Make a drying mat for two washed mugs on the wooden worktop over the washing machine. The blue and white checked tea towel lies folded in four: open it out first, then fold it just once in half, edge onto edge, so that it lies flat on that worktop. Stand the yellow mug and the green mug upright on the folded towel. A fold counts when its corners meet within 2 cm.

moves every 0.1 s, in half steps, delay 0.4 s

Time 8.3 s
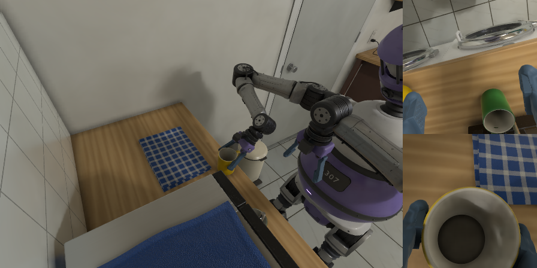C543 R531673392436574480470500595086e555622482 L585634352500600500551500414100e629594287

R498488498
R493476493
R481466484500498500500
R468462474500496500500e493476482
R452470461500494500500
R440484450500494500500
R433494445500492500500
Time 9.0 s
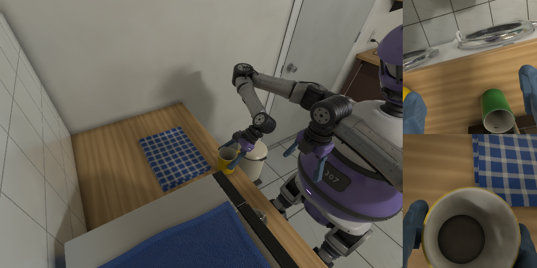C543 R530670391436574480470500595086e555621481 L585634352500600500551500414100e629594287

R430498440500492502500
R428498440500492502500
R427498442500490502500e483498446
R427498442498490500500e486492445
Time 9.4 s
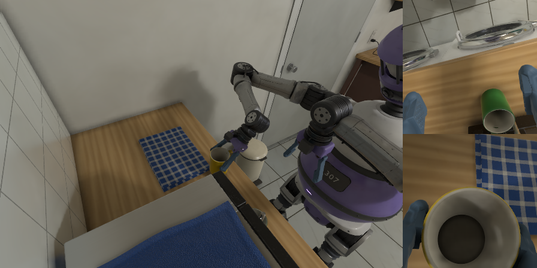C543 R520665383437575478467500594086e552618475 L585634352500600500551500414100e629594287

R429498442498492500500
R430498440500492502500
R430498440500490502500
R427498442500490502500
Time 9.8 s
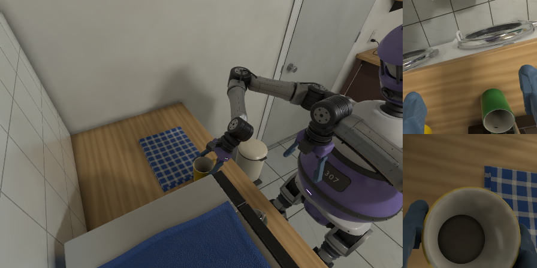C543 R504665370439575474461500592086e548618463 L585634352500600500551500414100e629594287

R427498442500492502500
R430500440500492500500
R431500443500492502500
R438508450500492502500
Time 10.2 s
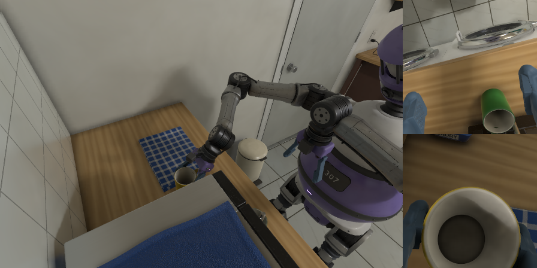C543 R488665356441575470455500589086e545619449 L585634352500600500551500414100e629594287

R451518458
R468528474500498502500
R482532487500498502500
R493526495
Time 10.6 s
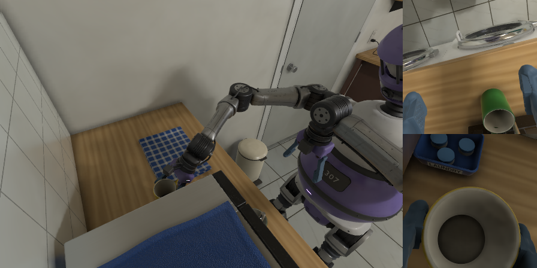C543 R472665343443575466449500586086e545622430 L585634352500600500551500414100e629594287

R498514498500500500513
R500506500
hold
hold
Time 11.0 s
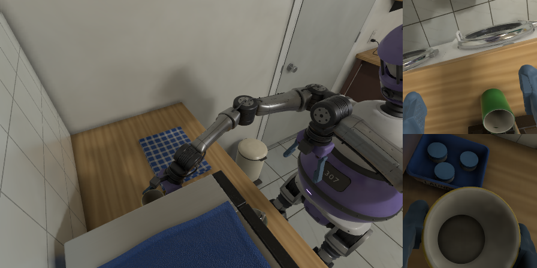C543 R464671337444574464446500584086e548627416 L585634352500600500551500414100e629594287

hold
hold
hold
R509488506 L503502494500486500500
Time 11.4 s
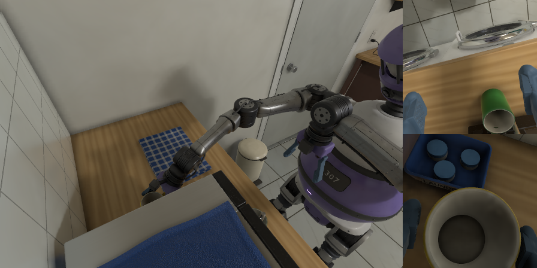C543 R463672336444574464446500584100e549628415 L585634352500600500551500414100e629594287

R520474514 L506506489500470500500
R534454523 L511510482500448500500
R545438531502498500500 L517516475500428500500
R552440540508486499500 L518518469500418500500
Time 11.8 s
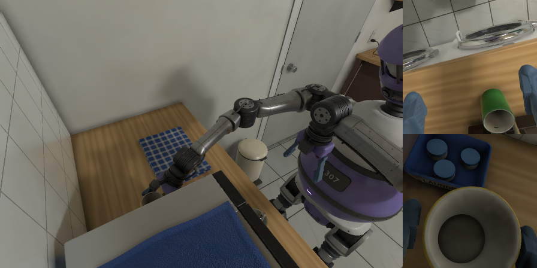C543 R464673337444575464446500584100e549628415 L585634352500600500552500415100e629594287

R552450548517472497500e495460572 L518518467500412500500
R546468561531454498500 L518518469502410500500
R542484569543436498500 L517516473504412503489
R540492572549424497500 L511512482509414506500
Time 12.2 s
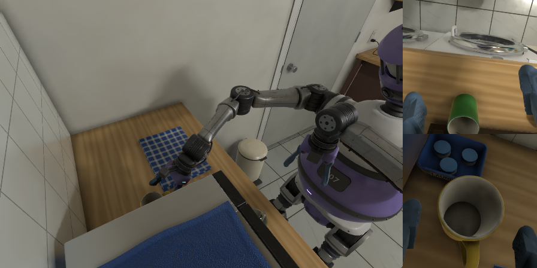C543 R472662342444575464445498583100e546622428 L588637347500600500584500446100e632594283

R537494576553420498500 L504506491514414511474
R538496578553420498500 L498502498519414518500e544484473
R539498576551418497500 L495500505522416524480
R542502573545414498500 L495498507524418525500
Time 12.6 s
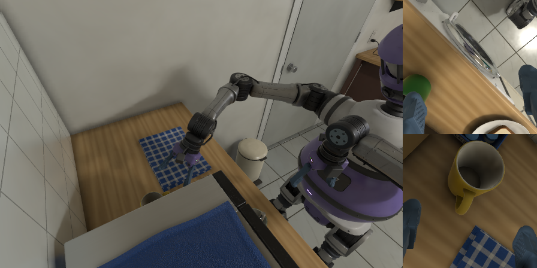C543 R482656356458584466417481553100e545615443 L592641341498600502599502511100e639592276

R543506565535412496500 L493498505524418525485
R544512559527410495500 L493500505522420524500
R547516555521408494500 L495498505520428522495
R547518555520406493500e508506542 L495498503516444515500
